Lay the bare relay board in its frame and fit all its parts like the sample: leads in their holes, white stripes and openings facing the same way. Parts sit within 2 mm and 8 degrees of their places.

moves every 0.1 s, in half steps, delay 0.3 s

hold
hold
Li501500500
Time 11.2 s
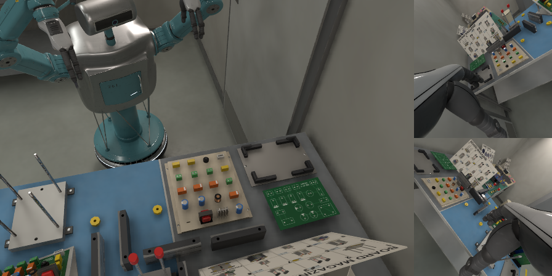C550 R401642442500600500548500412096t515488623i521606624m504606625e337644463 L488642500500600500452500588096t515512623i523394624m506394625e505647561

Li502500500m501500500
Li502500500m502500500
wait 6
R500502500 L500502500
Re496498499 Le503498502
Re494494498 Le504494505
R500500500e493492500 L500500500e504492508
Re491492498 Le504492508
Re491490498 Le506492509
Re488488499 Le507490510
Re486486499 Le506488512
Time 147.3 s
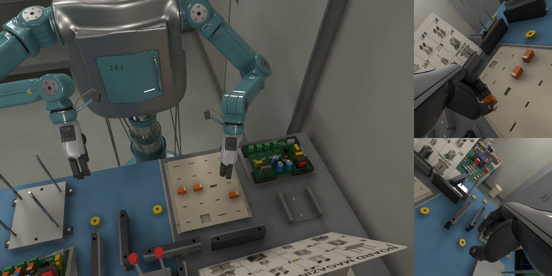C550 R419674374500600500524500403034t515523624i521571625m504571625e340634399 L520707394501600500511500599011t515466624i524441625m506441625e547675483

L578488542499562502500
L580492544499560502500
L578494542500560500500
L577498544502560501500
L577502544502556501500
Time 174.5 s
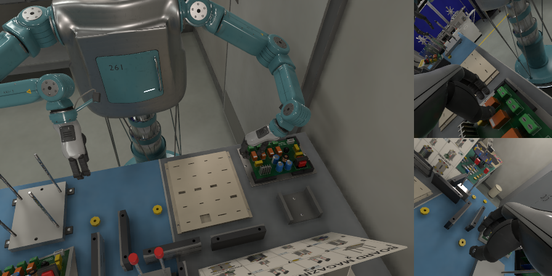C550 R419674374500600500524500403034t515523624i521571625m504571625e340634399 L544713416500600500599500516025t515474624i524433625m506433626e560657485

L492462497500484500500
L482462497500470500500
L471466496500460500500
L462472494502454501500
L458480494502448501500e512464534
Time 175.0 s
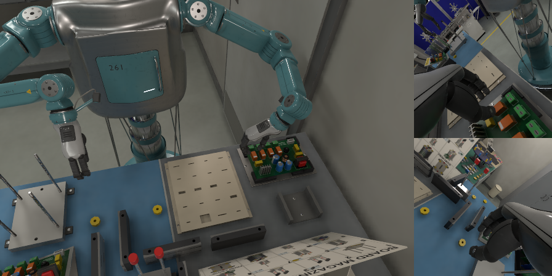C550 R419674374500600500524500403034t515523624i521571625m504571625e340634399 L542704415501600500596499527025t515474624i524433625m506433626e563653489

L456484492499444502500
L454486491499444502500
L454490491499442502500
L454492491500440500500
L453494493500440500500
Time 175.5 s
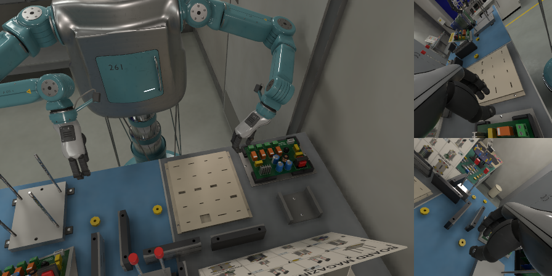C550 R419674374500600500524500403034t515523624i521571625m504571625e340634399 L531699413501600500573499568025t515474624i524433625m506433626e565644497

L450494493499442502500
L452494492499444502500
L457494491499446502500
L464496491500450500500
L473498493500456500500
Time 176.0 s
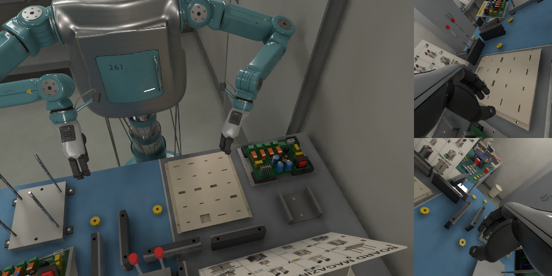C550 R419674374500600500524500403034t515523624i521571625m504571625e340634399 L518697411500600501529499596025t515474624i524433625m506433626e564649496

L481498496498462499500
L490500497500478500500
L496500499500492500500
hold
hold
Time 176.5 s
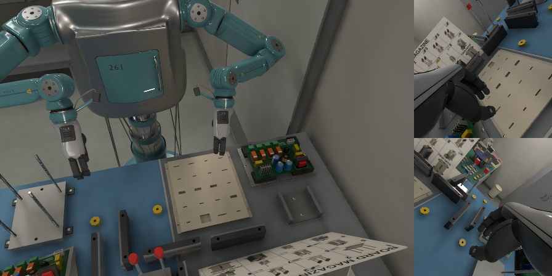C550 R419674374500600500524500403034t515523624i521571625m504571625e340634399 L512696410500600500494500600025t515474624i524433625m506433626e557662489

hold
hold
hold
hold
hold
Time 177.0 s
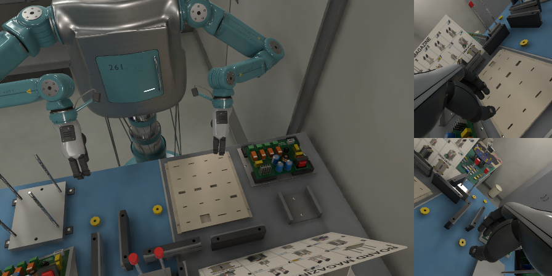C550 R419674374500600500524500403034t515523624i521571625m504571625e340634399 L512696410500600500493500600025t515474624i524433625m506433626e557663489

hold
hold
hold
hold
hold
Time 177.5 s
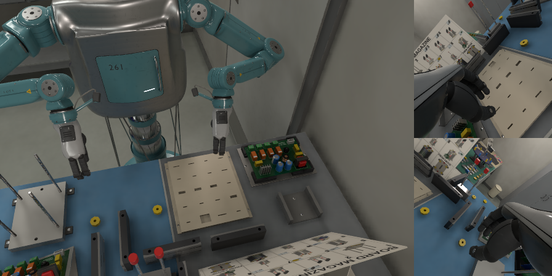C550 R419674374500600500524500403034t515523624i521571625m504571625e340634399 L512696410500600500493500600025t515474624i524433625m506433626e557663489

done
